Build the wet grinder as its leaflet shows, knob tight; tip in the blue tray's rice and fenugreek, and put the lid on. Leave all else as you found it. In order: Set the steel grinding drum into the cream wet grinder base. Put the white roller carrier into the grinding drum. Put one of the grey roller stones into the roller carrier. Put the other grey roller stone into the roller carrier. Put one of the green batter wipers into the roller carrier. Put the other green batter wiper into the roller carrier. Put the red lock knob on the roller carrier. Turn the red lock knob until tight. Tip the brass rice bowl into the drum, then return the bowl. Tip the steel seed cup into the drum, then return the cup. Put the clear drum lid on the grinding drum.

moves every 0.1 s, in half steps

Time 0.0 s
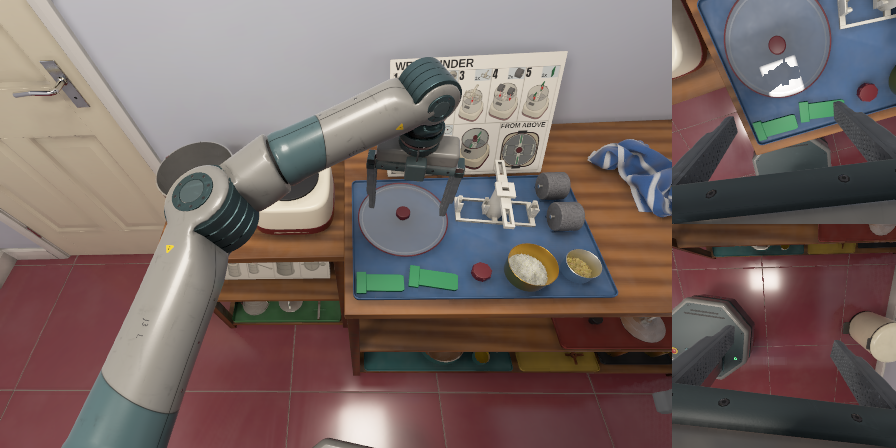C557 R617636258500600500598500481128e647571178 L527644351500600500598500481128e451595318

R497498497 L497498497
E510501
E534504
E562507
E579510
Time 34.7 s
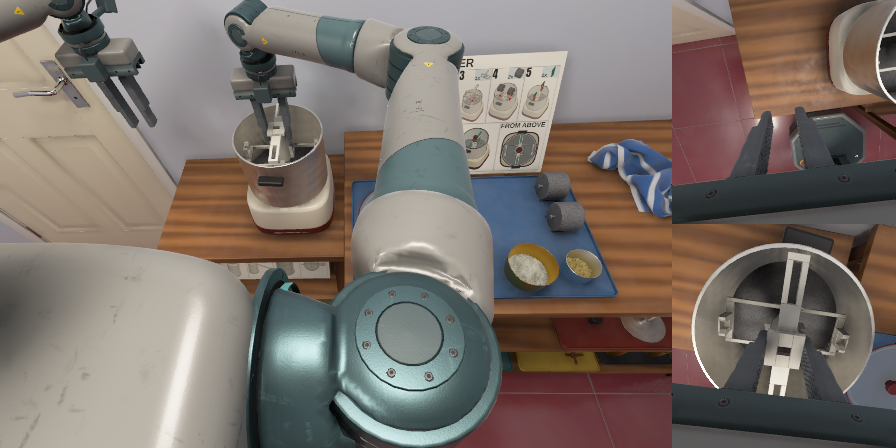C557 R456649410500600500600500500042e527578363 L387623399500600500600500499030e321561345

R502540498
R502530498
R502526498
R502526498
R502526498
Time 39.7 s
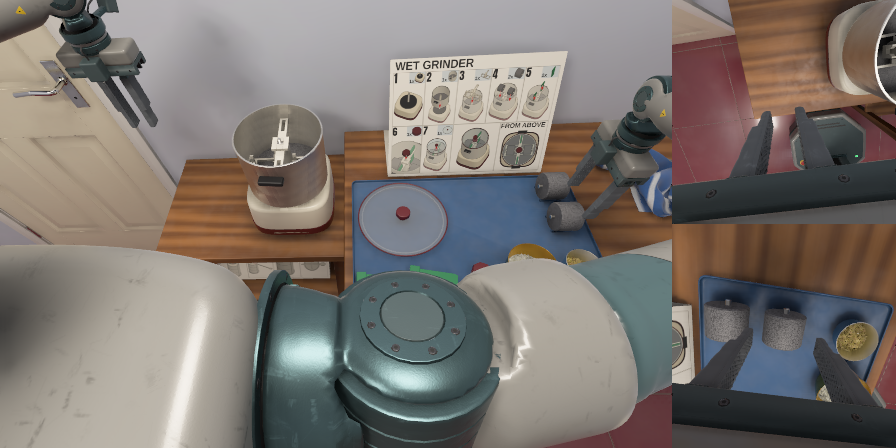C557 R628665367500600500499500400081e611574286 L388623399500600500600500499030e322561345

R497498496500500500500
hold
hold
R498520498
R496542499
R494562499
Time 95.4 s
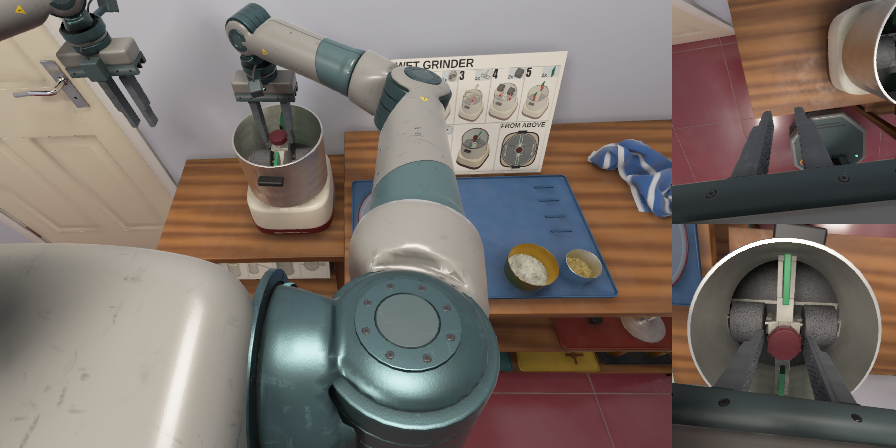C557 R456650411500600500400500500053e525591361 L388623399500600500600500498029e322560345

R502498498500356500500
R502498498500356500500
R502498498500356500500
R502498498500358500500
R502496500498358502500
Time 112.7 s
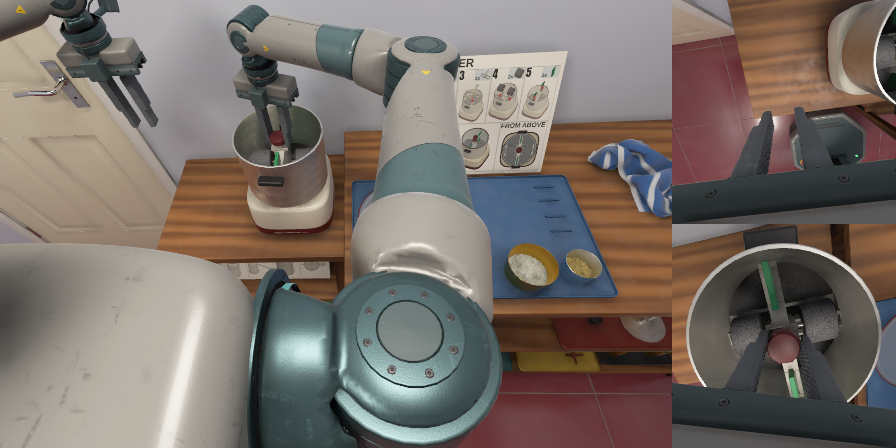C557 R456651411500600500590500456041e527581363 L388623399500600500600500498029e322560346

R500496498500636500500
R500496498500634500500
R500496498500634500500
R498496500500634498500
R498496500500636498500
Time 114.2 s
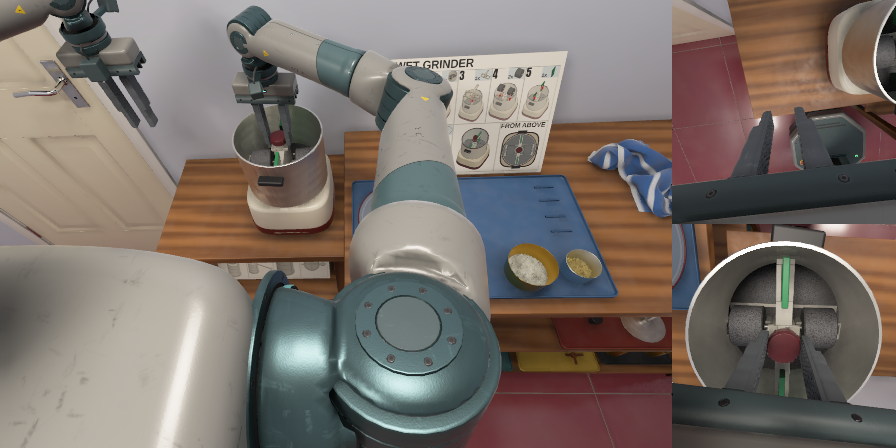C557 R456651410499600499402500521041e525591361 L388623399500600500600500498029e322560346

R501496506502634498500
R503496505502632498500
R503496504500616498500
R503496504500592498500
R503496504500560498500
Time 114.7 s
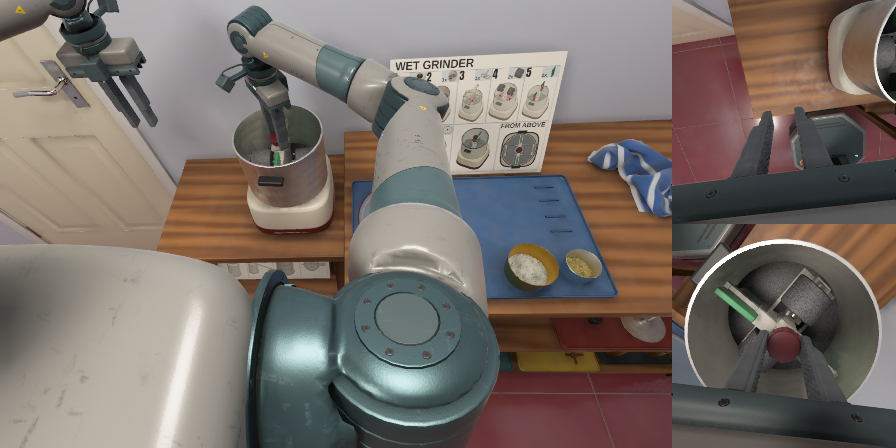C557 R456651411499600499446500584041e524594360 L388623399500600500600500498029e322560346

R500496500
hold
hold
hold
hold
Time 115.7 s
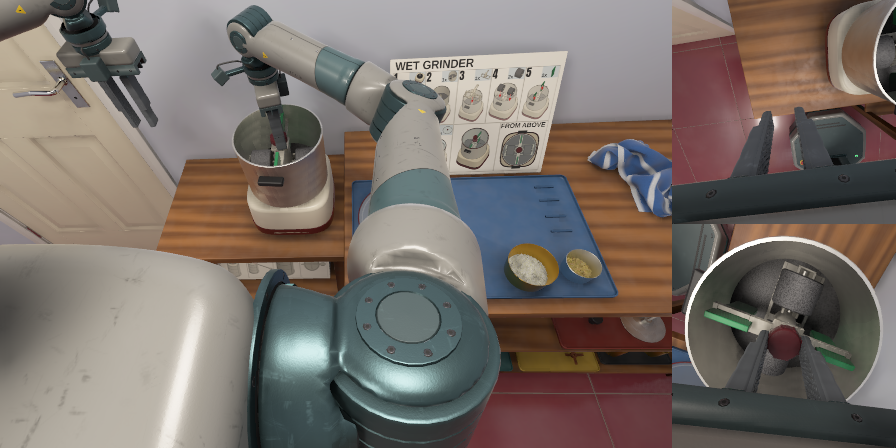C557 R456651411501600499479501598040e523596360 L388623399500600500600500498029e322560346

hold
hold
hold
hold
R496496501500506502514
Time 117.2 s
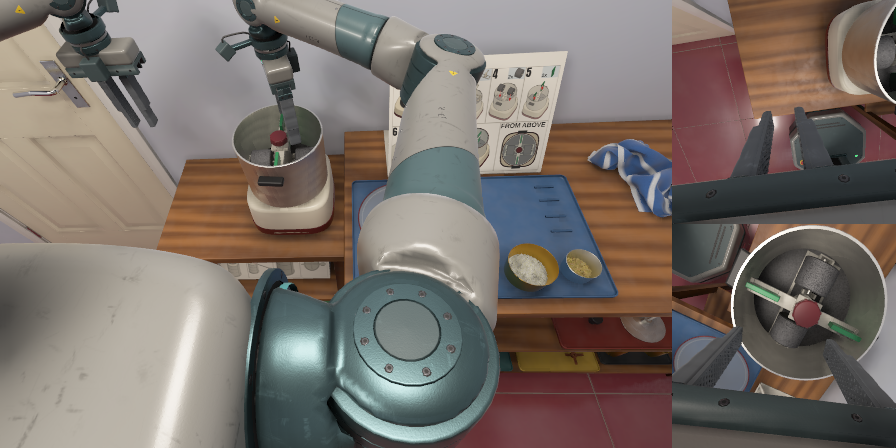C557 R468635405503600495467505594121e534579362 L388623399500600500600500498029e322560346

R651492417476442495500e620442466
R654498414475440497500e616456458
R654500414475440497500e615462451
R654506414473440499500e609466445
R652516415474440501500e604480440
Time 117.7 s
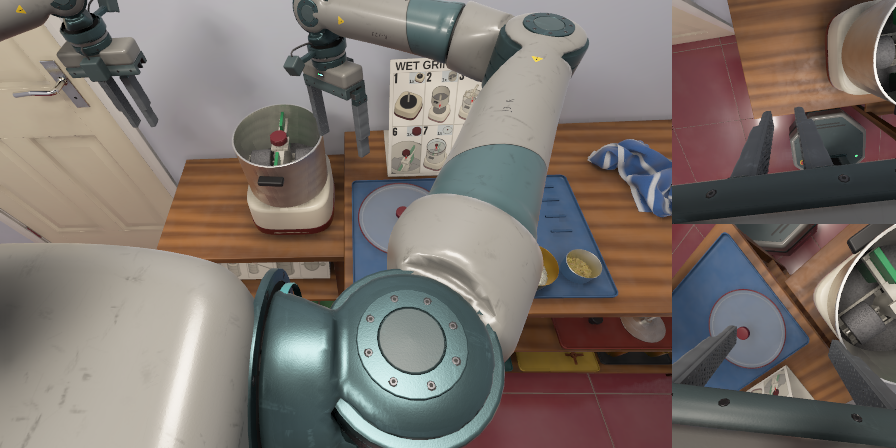C557 R499636388510598482432520570122e560569352 L388623399500600500600500498029e322560346

R651528417472442504500
R649540419470444504500
R647548420471446506500
R643552420471446506500
R643554420473446505500
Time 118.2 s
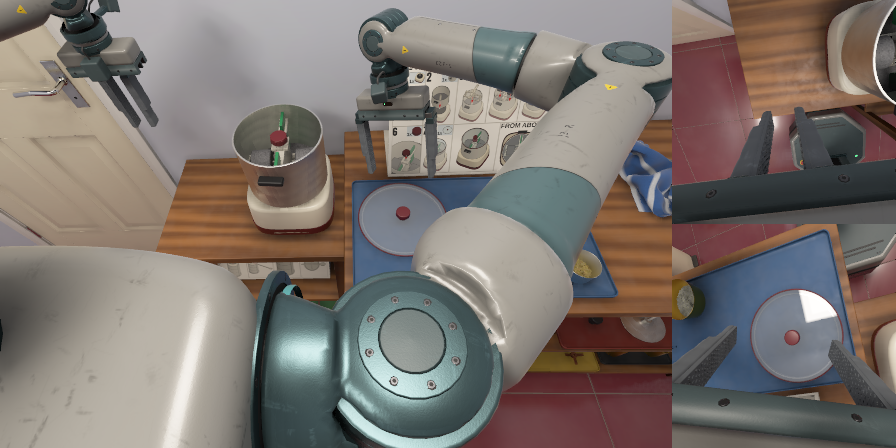C557 R530645372517593468410527533122e580571338 L389623399500600500600500498029e322560346

R641554421473446505500
R642554423473448507500
R642552423471450510500e557512429
R642554423470450512500
R640552423468452515500
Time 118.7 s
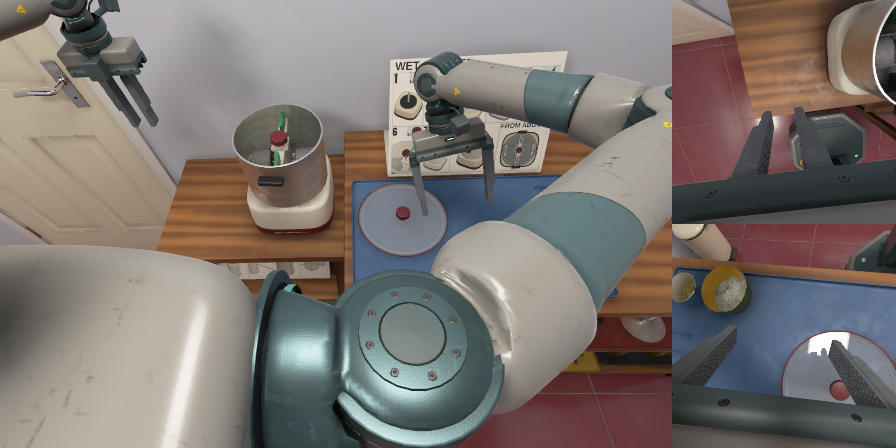C557 R559656357524587458403523493122e593575322 L389622399500600500600500498029e322560346

R640554423466452515500
R642552423466452515500
R634550426468454515500
R625546432472458514500
R607538442476464513500
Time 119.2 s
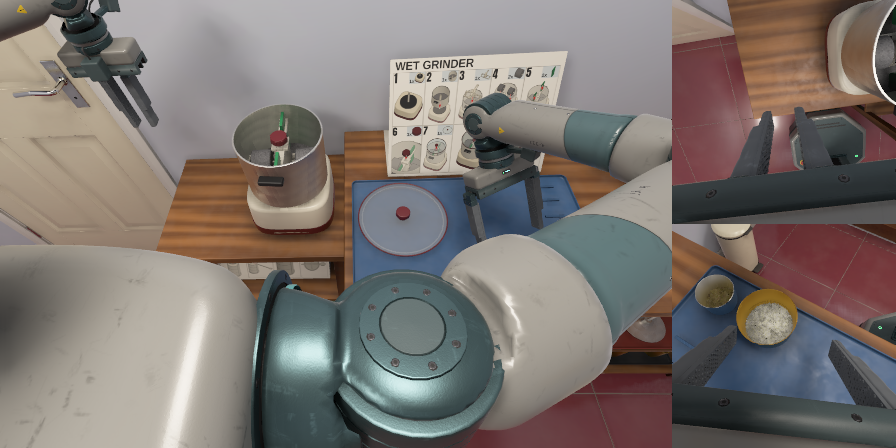C557 R584666343529580448408508461122e601578309 L389623399500600500600500498029e322560346

R584528453482470510500
R557518468487480507500
R531510482
hold
hold
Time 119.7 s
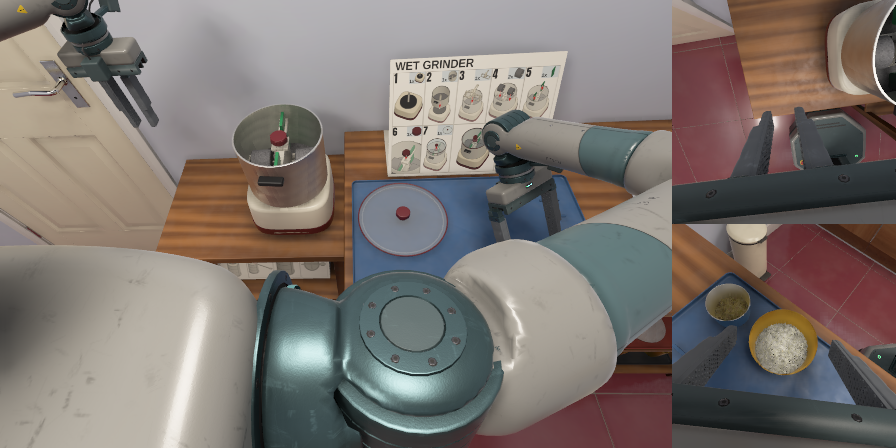C557 R597671337533577445414500449122e604579304 L389623399500600500600500498029e322560346

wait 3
R496496499
R494496499
R492496500
hold
hold
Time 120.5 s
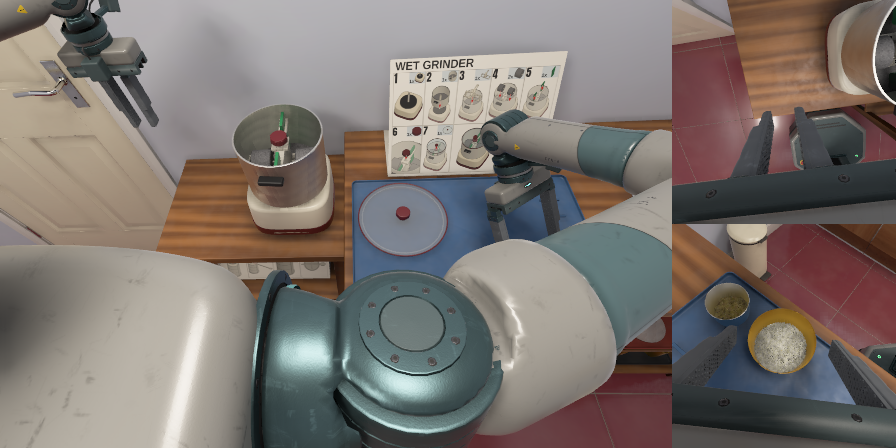C557 R596670337533577445414500449122e603579305 L389623399500600500600500498029e322560346

hold
R500502498
R500524498
R500548498e486520521
R499562496e483524526
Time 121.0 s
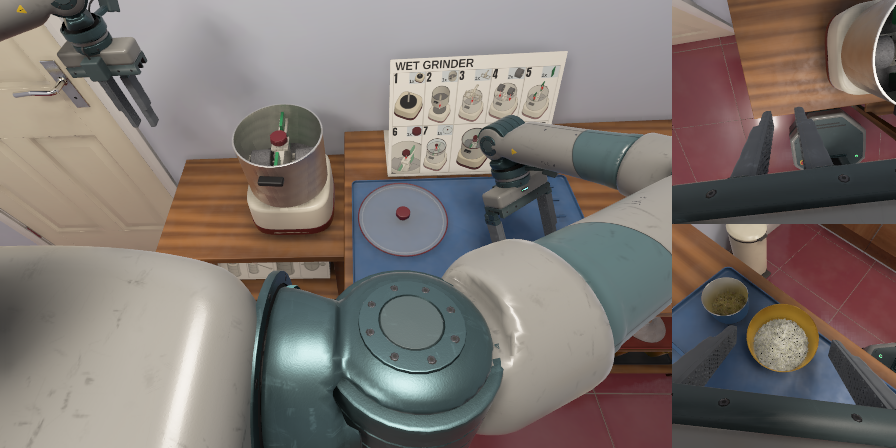C557 R596675337533576445414500449122e603581306 L389622399500600500600500498029e322560346

R500562498
R500554498
R500546498
R499530496
hold
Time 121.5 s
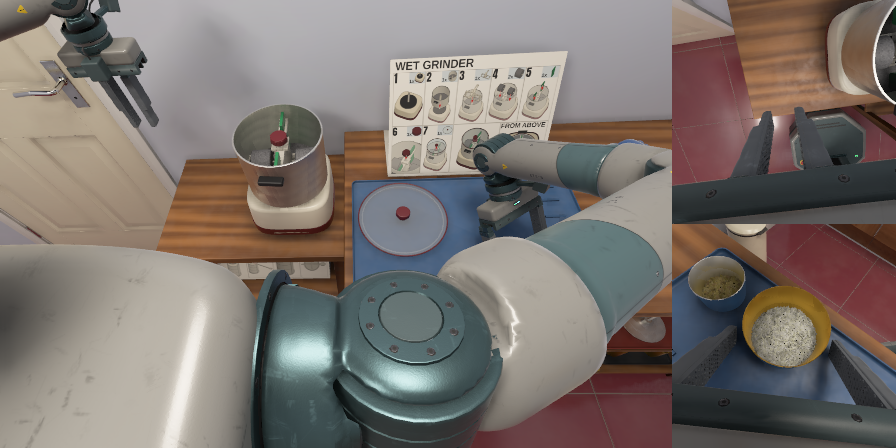C557 R596685337533576444414500449122e600585309 L389623399500600500600500498029e322560346

hold
R498500498500498500460
R498498498500498500460
R500498498500500500460
R500498498500500500460
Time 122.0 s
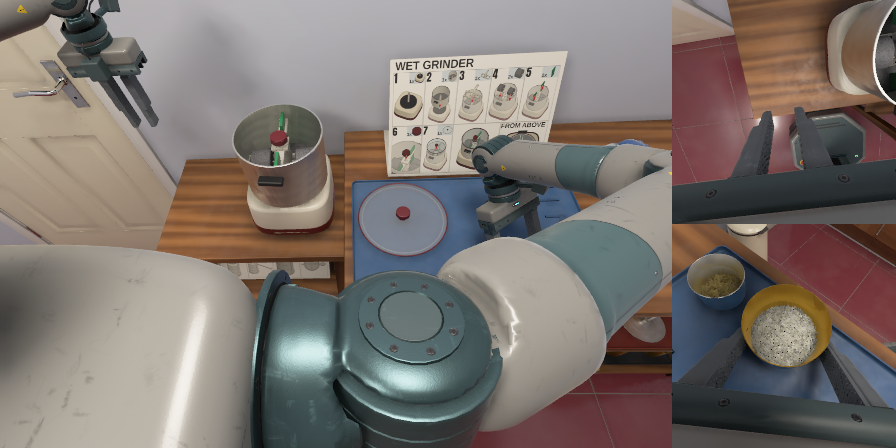C557 R596686337533576445414500448094e600585309 L389623399500600500600500498029e322560346

R500498498500500500490
R500498498500500500490
R498498498502500500490
hold
hold
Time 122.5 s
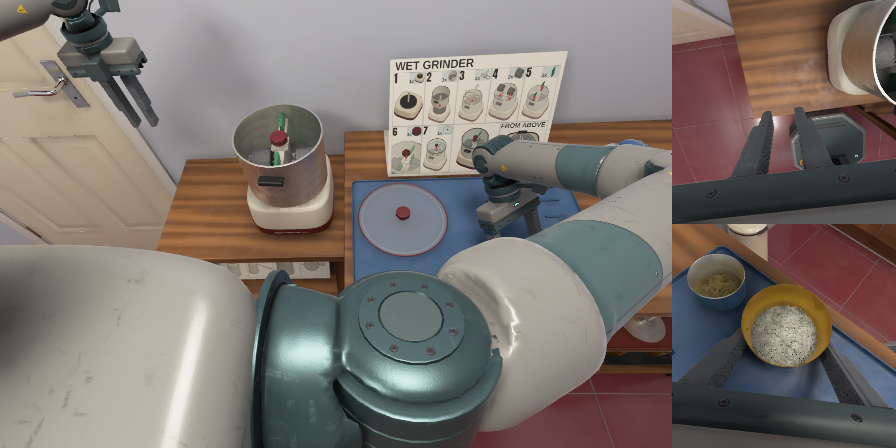C557 R596686337533576445415500448094e600585309 L389623399500600500600500498029e322560346

R500498498500500500500
hold
hold
hold
hold
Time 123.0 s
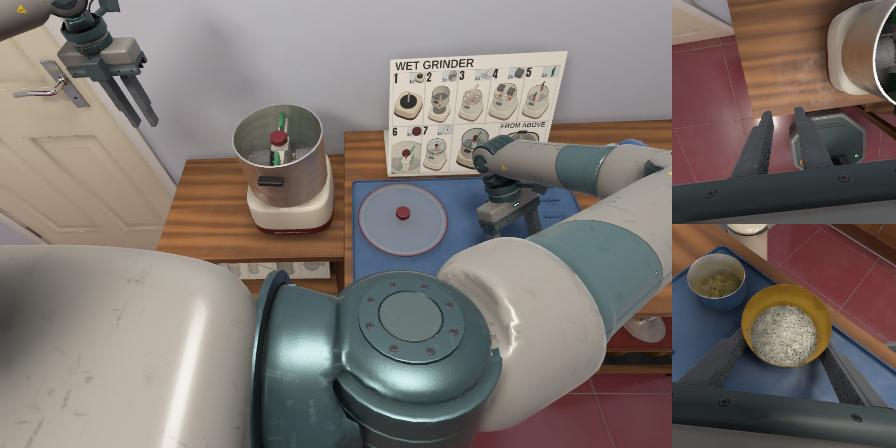C557 R596686337533576445414500448094e600585309 L389623399500600500600500498029e322560346

hold
hold
hold
R500468498
R500436498
R492394502
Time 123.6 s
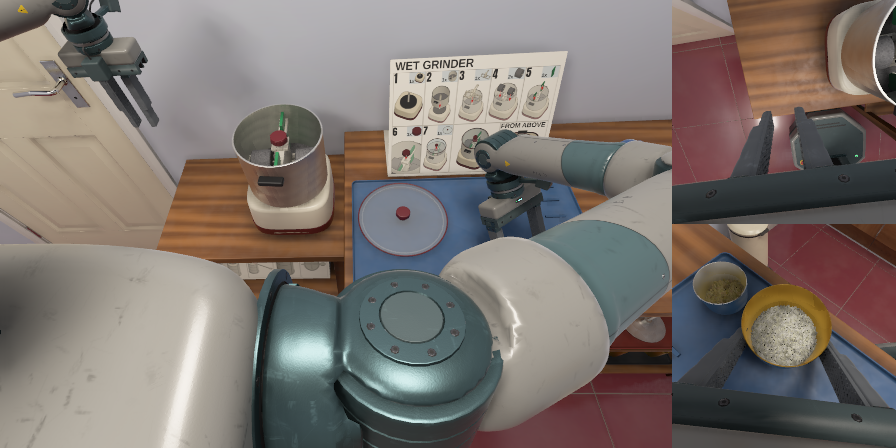C557 R596680337533577445415500448094e601584308 L389623399500600500600500498029e322560346

R481374506500500500500
R447380523503496504500
R416402541506492509500
R389424557509488513500e476478552
R376438564509488513500e466480566
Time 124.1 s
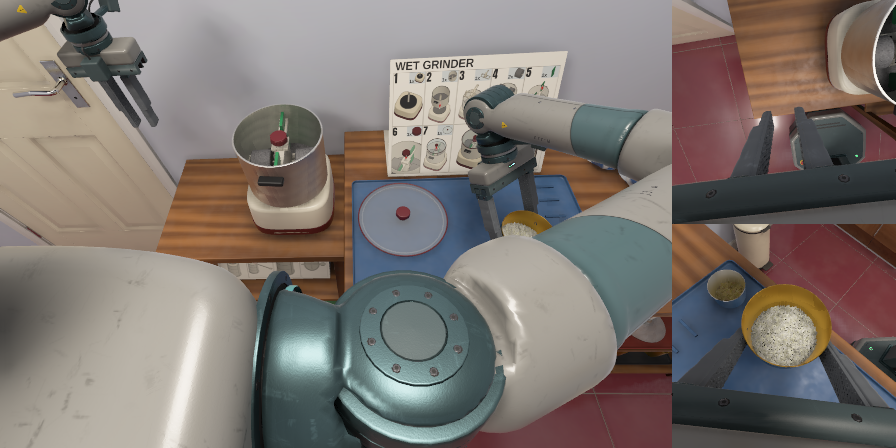C557 R583660344532581450417498444094e602576308 L389622399500600500600500498029e322560346

R372444564509488515500e460466575
R370446565509488515500e454468578
R370446565511486514500e447468582
R370446565511486514500e445458580
R370446565511488514500e440458579
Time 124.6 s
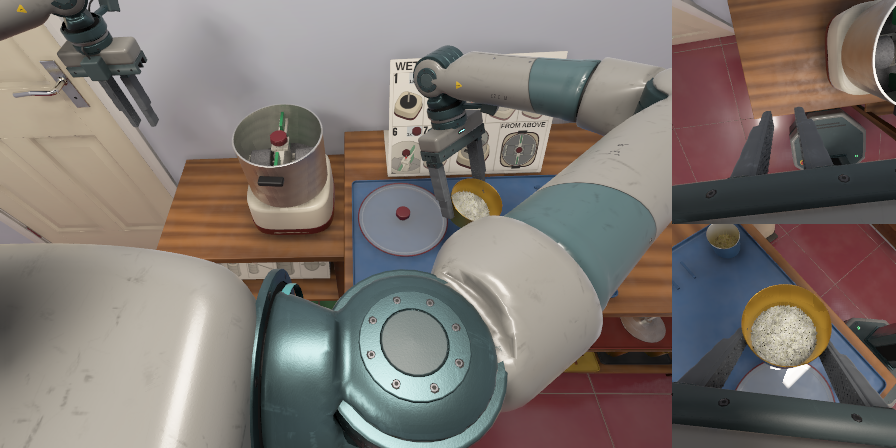C557 R556649358528587459423495436094e594569323 L389622399500600500600500498029e322560346

R370446565511488514500e436464578
R370444565511488514500e431472575
R370446565511488514500
R370446565511486514500
R370446565511486514500
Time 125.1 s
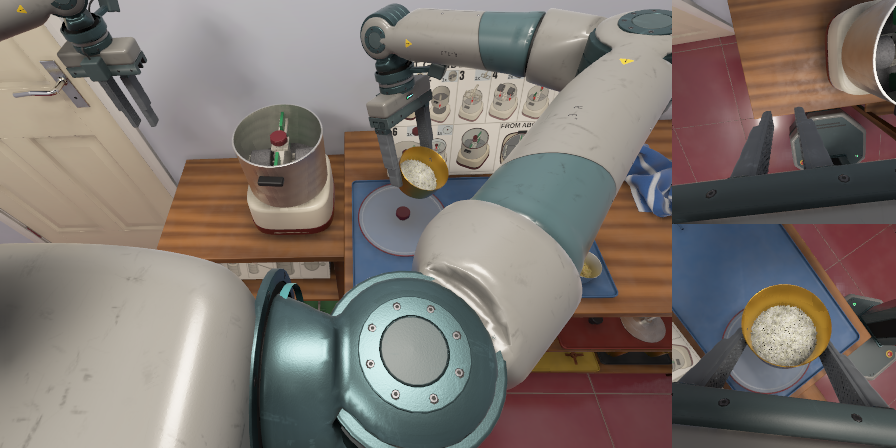C557 R530639372522592468430492429094e580563338 L389623399500600500600500498029e322560346

R368448565511486514500
R368450565511488514500
R368456565513488514500
R367462567513488514500e405480558
R365474568515488513500
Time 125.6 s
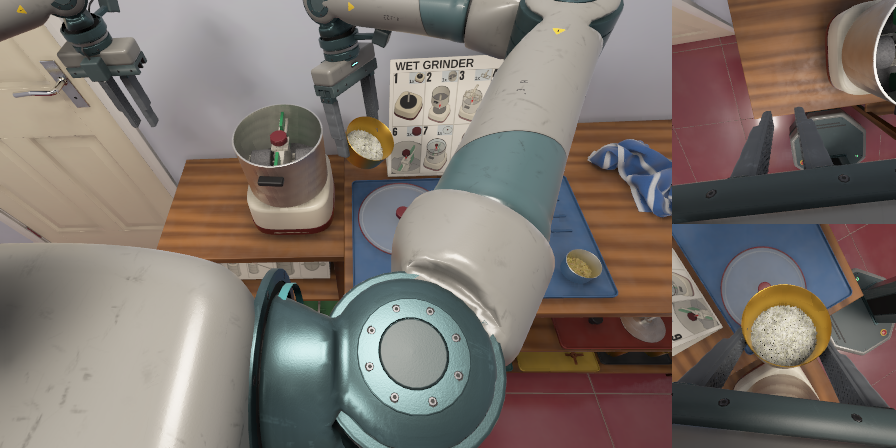C557 R502630386516596477437492422094e563559351 L389623399500600500600500498029e322560346

R363482570515488513500
R361490571517486513500
R361494571517486515500
R361498571517486515500
R363498568517488515500
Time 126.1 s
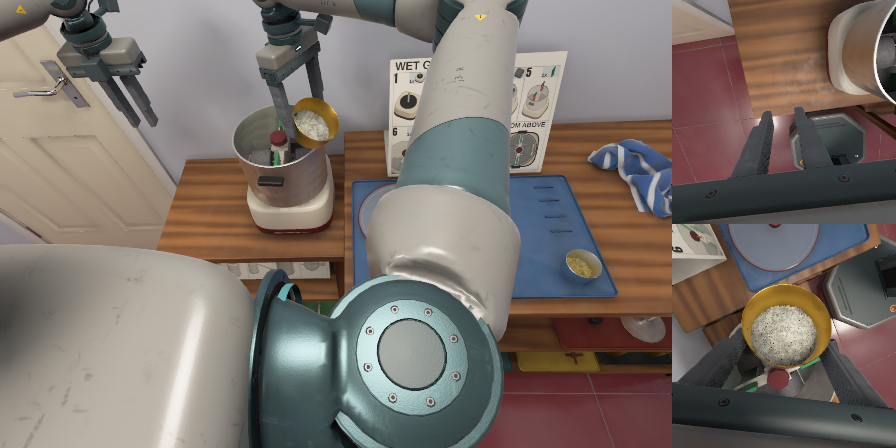C557 R474628401508599489446495416094e541558360 L388623399500600500600500498029e322560346

R367500567517488513500
R374500564517490513500
R395498556514492509500
R419498543512494508500
R452498526509496504500
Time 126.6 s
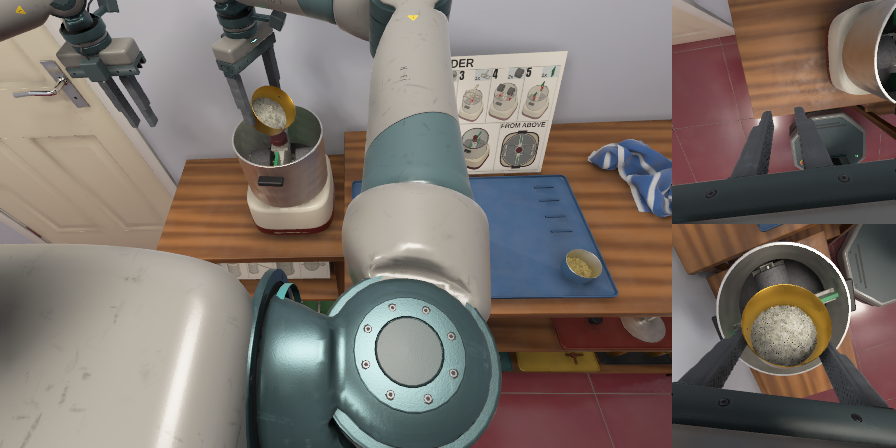C557 R452628412502600497451498413094e521559365 L388623399500600500600500498029e322560346

hold
R496498503
hold
hold
hold
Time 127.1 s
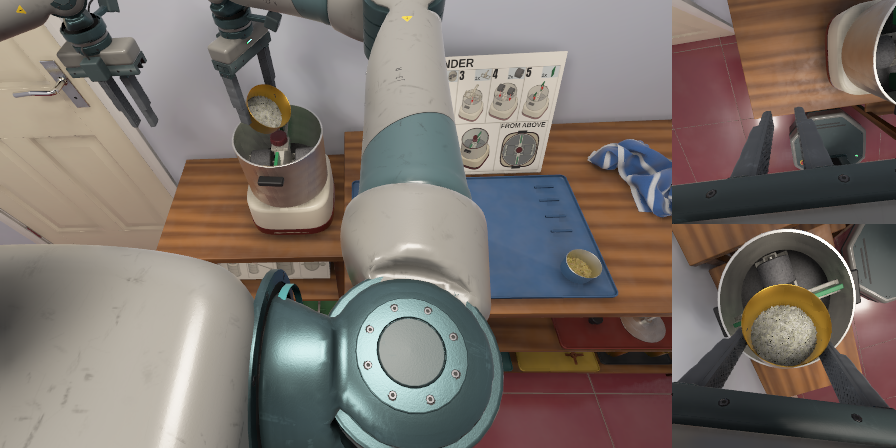C557 R449628414500600500452500412094e519560365 L388623399500600500600500498029e322560346

hold
hold
R505496497
hold
hold
hold
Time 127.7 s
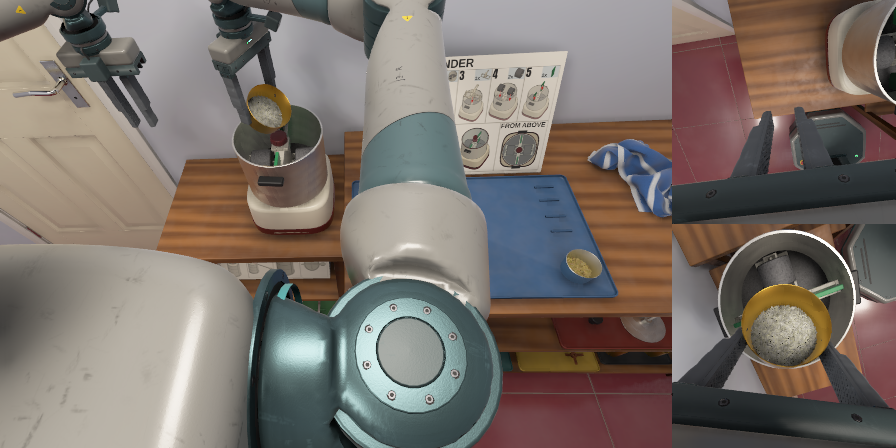C557 R449628414501600500452500412094e519560365 L388623399500600500600500498029e322560346

hold
R507492495509500516500
R511488494519500535500
R519484492526500548500
R520482488527500552500
R518484488524500548500
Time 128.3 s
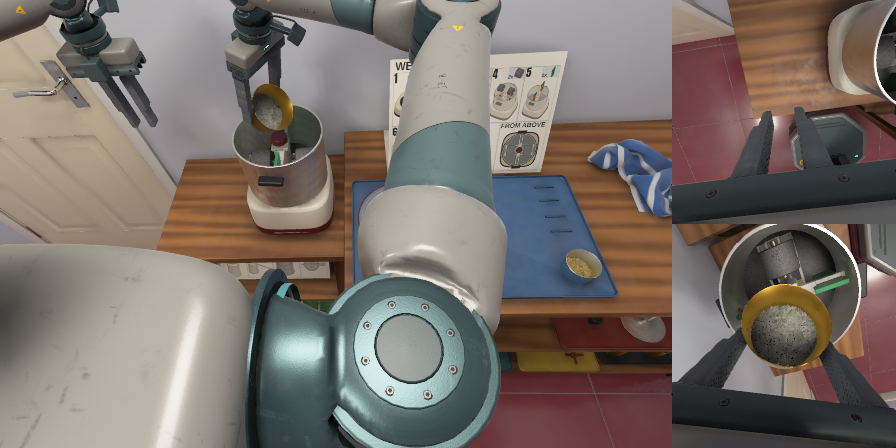C557 R451627414480597512452501412094e538563362 L388623399500600500600500498029e322560346

R514488489521500543500
R512492489520500537500
R512494489517500533500
R514494489517500533500e573542459
R516494489516500531500
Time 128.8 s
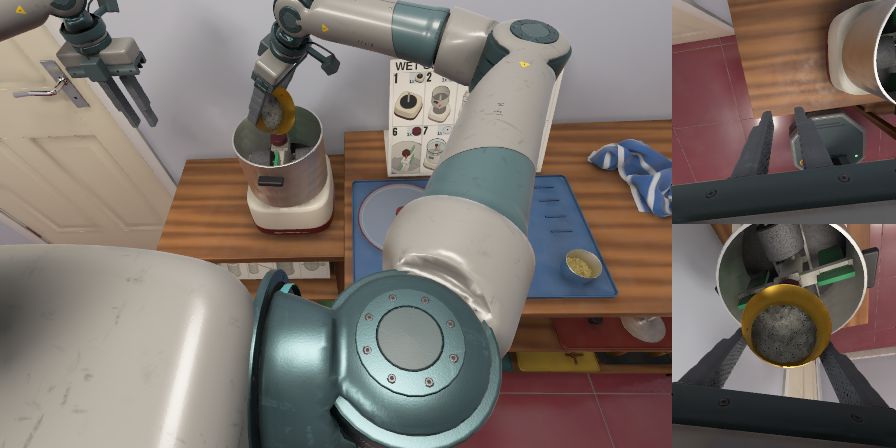C557 R453626412455585525452500412094e558573353 L388623399500600500600500499029e322560345

R518496488516500531500
R518496488516500531500
R516498489516498531500
R516496489516498531500
R516496489518500529500
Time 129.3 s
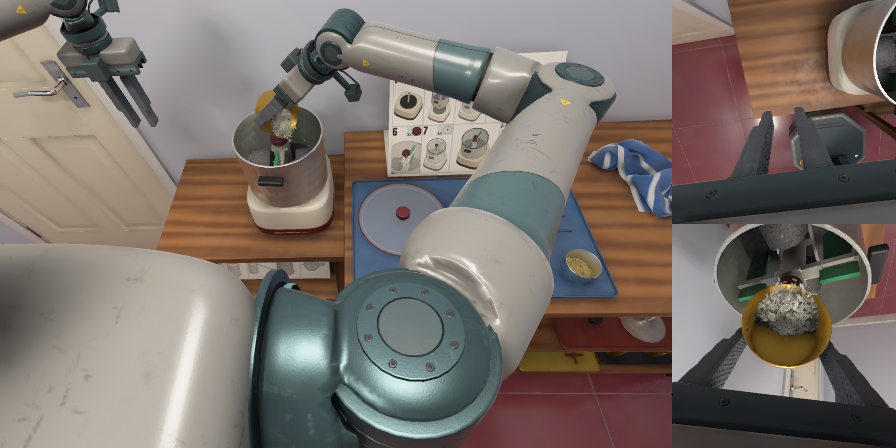C557 R457625410437570534452500412094e572582343 L388623399500600500600500498029e322560346

R518494486516500529500
R518494486516500529500
R518494486516500531500
R518494486516500531500
R518494486516500531500
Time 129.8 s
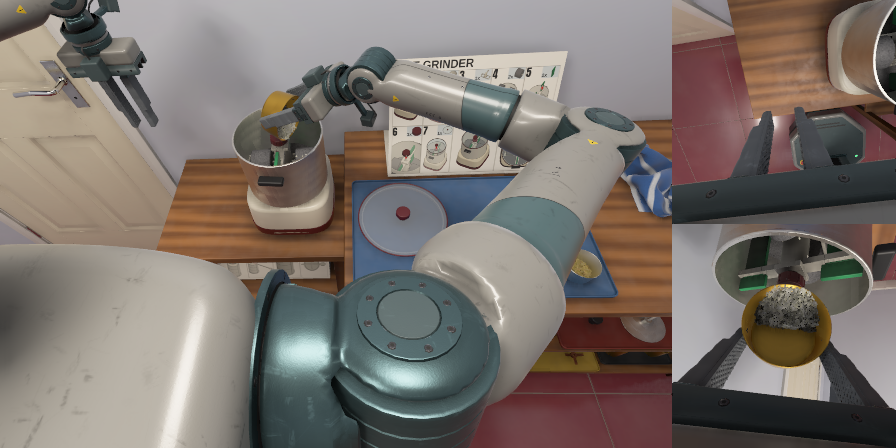C557 R460625408424551541452500412094e581592332 L389623399500600500600500498029e322560346

R518492488518500531500e529534453
R518494486518500531500
R518496486518500531500
R520496486516500531500
R518498488516500529500
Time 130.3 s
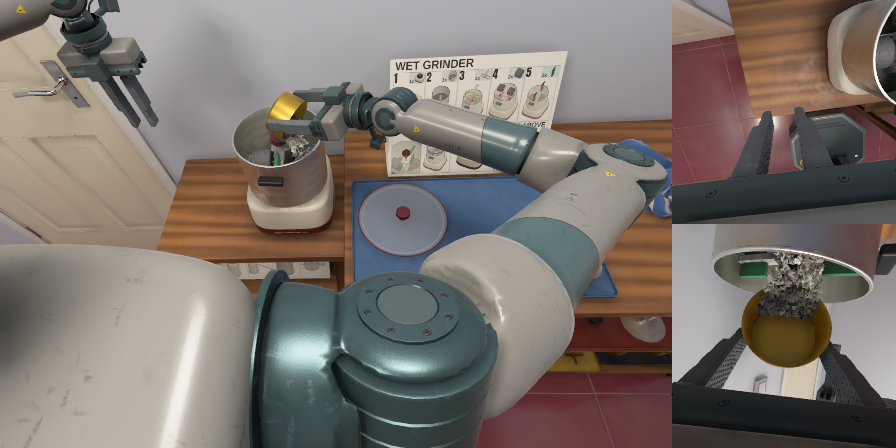C557 R464624406415527545453500412094e587599322 L389623399500600500600500498029e322560346

R518498490516502529500
R518498488518502529500e469642425
R518500486518502531500e453656418
R520500486519500533500e436656415
R520502488519500533500e421650420
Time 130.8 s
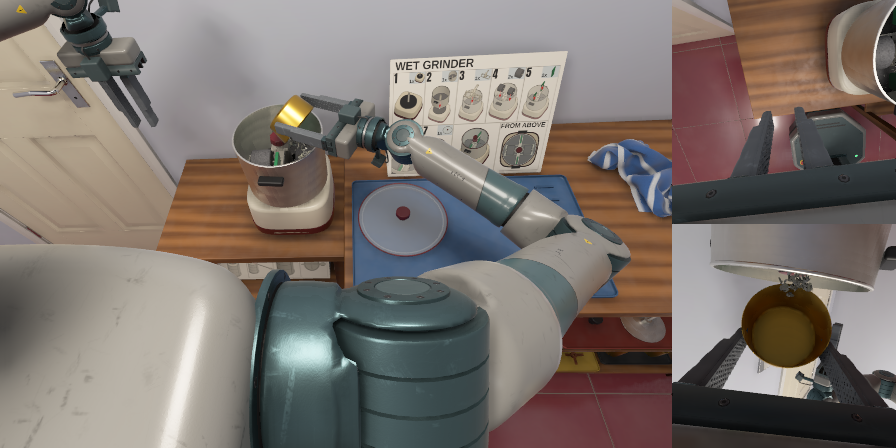C557 R468624404412504547453500412094e582624307 L389623399500600500600500498029e322560346

R520502488519502533500e411638424
R518502490516502531500e409618434
R515502491513502522500
hold
hold
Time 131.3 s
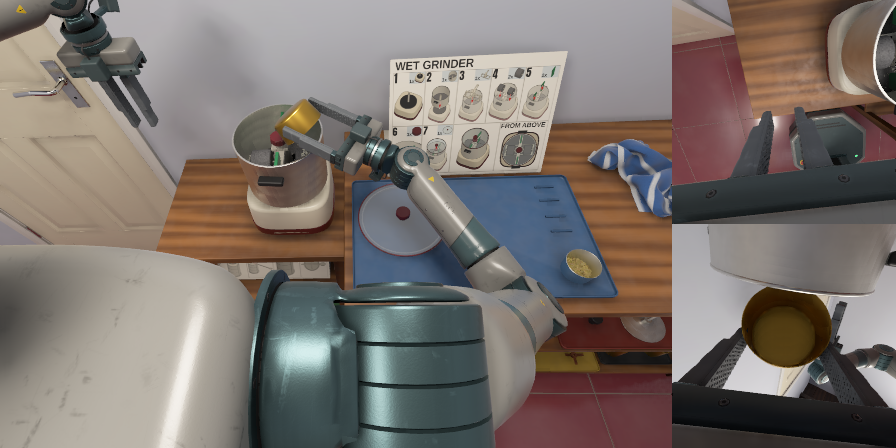C557 R471625402413483547452500412094e568645295 L389623399500600500600500498029e322560346

hold
hold
hold
hold
R498496498
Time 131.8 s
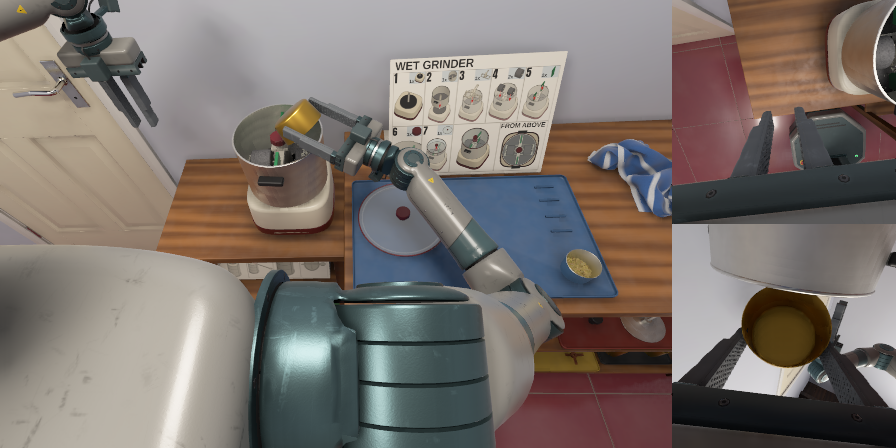C557 R471625402414483547452500412094e568645294 L389623399500600500600500498029e322560346

R496496499
hold
hold
hold
hold
R490496502493500487500
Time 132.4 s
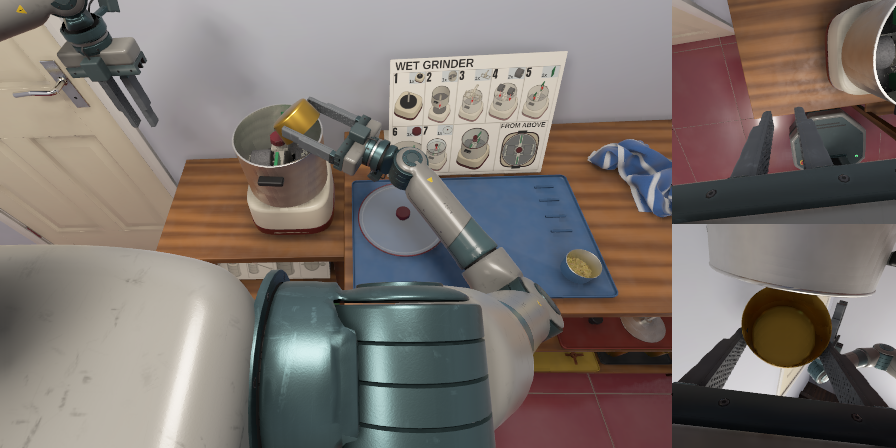C557 R471625402414483547452500412094e568645295 L389623399500600500600500498029e322560346

R481494506484500473500e567412558
R476490511478500462500e591366586
R478492511478500460500e584352591
R482492510481500465500e565356589
R485494507484500469500e547358584
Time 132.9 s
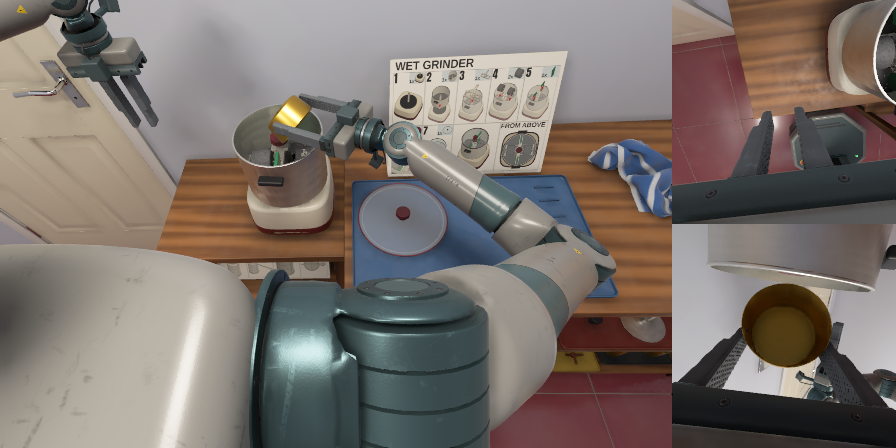C557 R466624404412506548452500412094e582623309 L389623399500600500600500499029e322560346

R487496505486500472500e532366577
R487496507486500472500e518380570
R487496505484500473500e502406561
R477498509478498460500e478420574
R466502515469500445500e448418598
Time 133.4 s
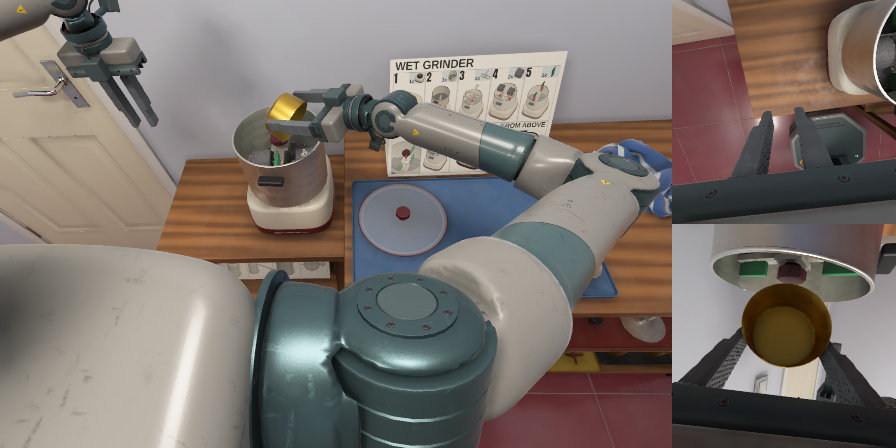C557 R463624406416531545453500412094e586600323 L389623399500600500600500498029e322560346

R458500523462500430500
R458498527458502423500
R476488515458502421500
R505480497456504423500
R557476468458504433500
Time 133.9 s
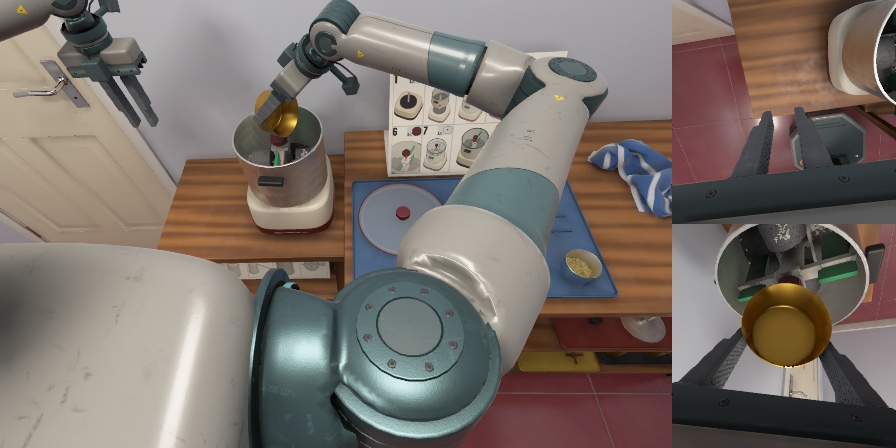C557 R456624411445579529452499412093e566578348 L388623399500600500600500498029e322560346

R608482440461506449500
R647488420464508460500
R664494410465510468500e565458458
R669498407464510473500
R667502407464508473500
